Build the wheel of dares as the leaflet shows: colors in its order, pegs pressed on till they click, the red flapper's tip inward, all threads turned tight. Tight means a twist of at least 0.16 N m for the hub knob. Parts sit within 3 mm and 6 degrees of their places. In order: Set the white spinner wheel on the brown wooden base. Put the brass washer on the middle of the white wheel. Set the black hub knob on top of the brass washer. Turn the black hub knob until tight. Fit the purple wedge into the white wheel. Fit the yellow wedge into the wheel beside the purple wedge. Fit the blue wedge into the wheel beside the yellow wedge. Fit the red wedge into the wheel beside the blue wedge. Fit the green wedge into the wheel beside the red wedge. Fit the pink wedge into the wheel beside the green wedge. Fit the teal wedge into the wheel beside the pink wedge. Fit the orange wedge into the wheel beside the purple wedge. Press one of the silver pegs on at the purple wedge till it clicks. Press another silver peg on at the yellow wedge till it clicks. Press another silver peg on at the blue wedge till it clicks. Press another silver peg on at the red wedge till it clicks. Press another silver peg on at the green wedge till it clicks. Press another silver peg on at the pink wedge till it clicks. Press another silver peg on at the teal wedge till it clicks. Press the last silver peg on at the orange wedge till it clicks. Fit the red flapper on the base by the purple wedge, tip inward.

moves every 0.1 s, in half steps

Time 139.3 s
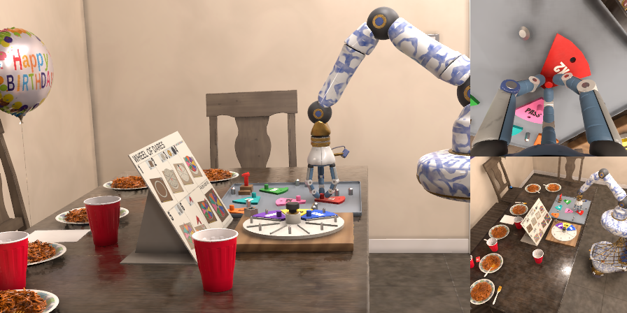C510 R564631829500600500492500400015t500485647i514508646m486508647e611503814

Rt500505500i496498500m504498500
Ri496498500m504497500
Rt500506497i493496496m507495496
Rt500516490i480488486m520488486
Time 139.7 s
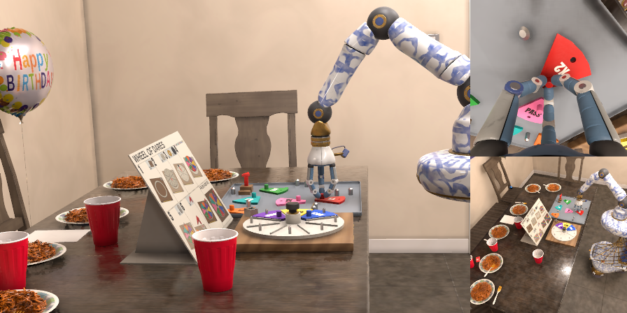C510 R564631829500600500492500400009t500489647i511506647m488507647e611503814

Rt500522485i473485478m527484478
Rt500519488i477487483m524486482
hold
Rt500519488i475486481m525485480
Rt500520488
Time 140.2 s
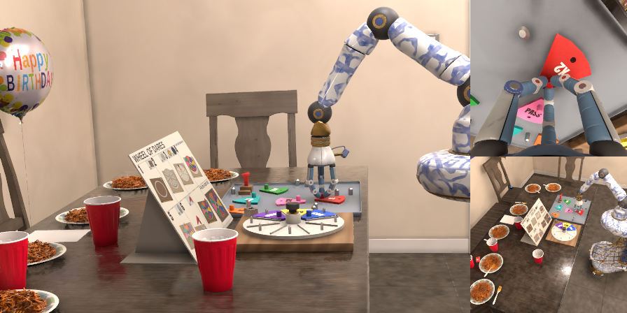C510 R564631829500600500492500400007t500490646i510506646m489507646e611503814

R500498500
R500494500
R500490500
R500484500
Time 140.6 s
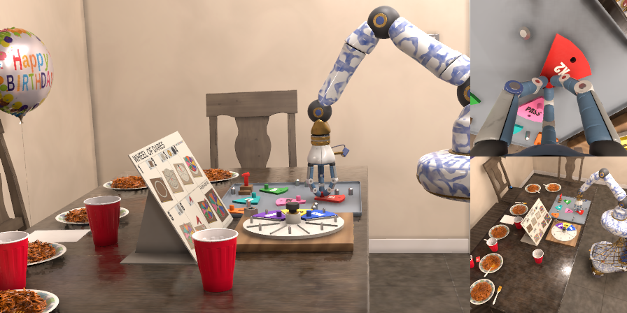C510 R564630829500600500492500400007t500490646i510506646m489507646e612503814

R500476500
R500458496
R499440484
R493428457
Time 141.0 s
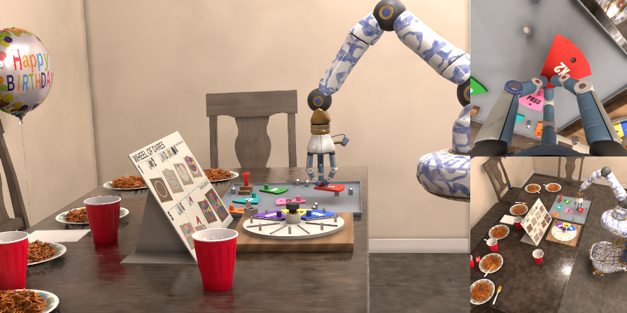C510 R564620827499600500492500400007t500490646i510506646m489507646e615497811

R488426426499498497500
R483434402499494497500
R482446390500492500500
R481468379500492500500
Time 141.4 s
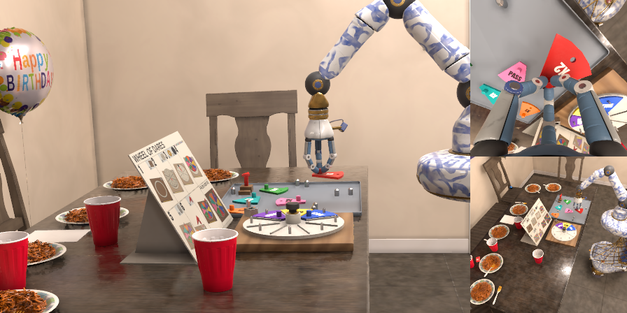C510 R561608809499600501495501400007t500490646i510506646m489507646e619489800

R479488374498494499500
R478500371498492499500
R478500371498492499500
R480500372500492500500
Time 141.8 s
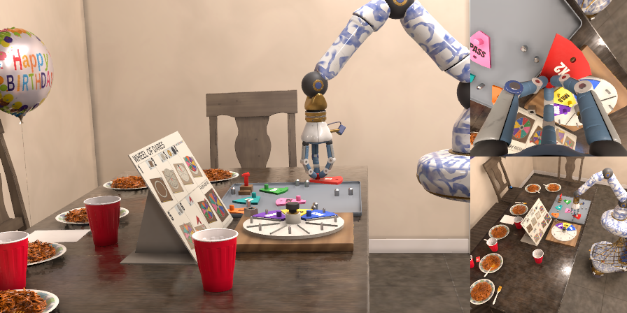C510 R555606778500600500501500400007t500490646i510506646m489507646e616489788

R479500374500492500500
R479500374498492499500i474486481m526484480e476518436
R479500374498492499500e476522436
R480504376
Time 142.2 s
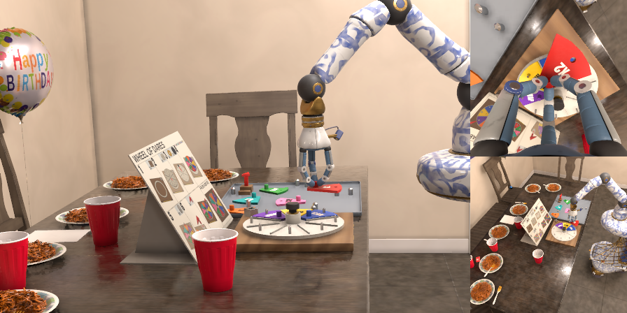C510 R550607751501600501507500400007t500490646i510506646m489507646e610493775

R480512385499496502500
R484526411
R490538436
R495542467
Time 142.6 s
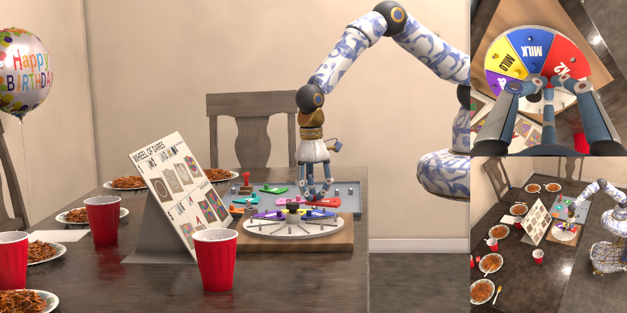C510 R547613733500600501508501400007t500490646i510506646m489507646e605500764

R499540488
R500524500
hold
hold
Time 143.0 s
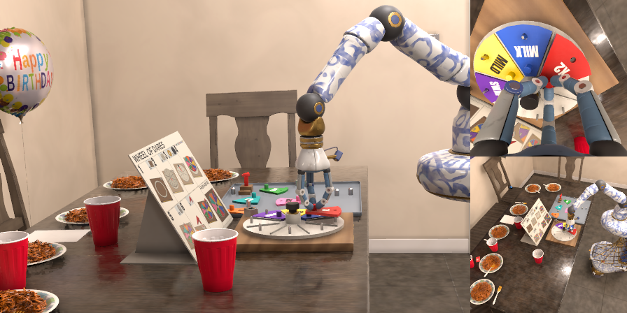C510 R546617733500600500508500400007t500490646i510506646m489507646e603503763

hold
R500502500498500499500
R500506500496500498500
R500508500
